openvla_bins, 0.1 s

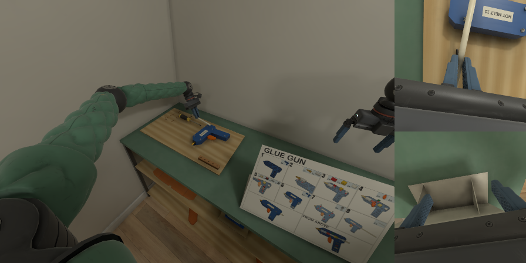R 569 44 521, 1 76 65, 91 26 -32, 106. L 0 -108 1042, 36 88 30, -70 47 -54, 10. Base. Head 20 40. Camera 1479, 0 -76 -65

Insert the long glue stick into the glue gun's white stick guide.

113 126 139 129 130 130 246 110 127 131 128 133 132 0 128 128 128 128 128
